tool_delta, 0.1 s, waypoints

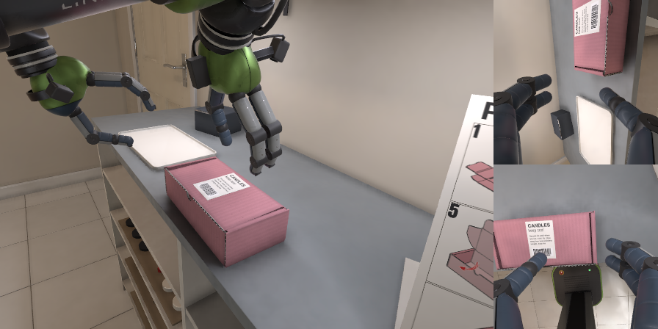R 1 145 368, 20 96 18, 58 4 -82, 72, tips 0 -45 146, 12 44 147, -12 44 147. L -187 150 481, 76 54 34, -51 84 -20, 58, tips 0 38 146, 12 -37 147, -12 -37 146. Base. Camera 313, 2 42 91, 100 -5 0

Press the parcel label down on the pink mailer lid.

R501504498499501500501t500500500i500500500m500500500 L499499500500500500501t500500500i500499500m500500500 B500500500
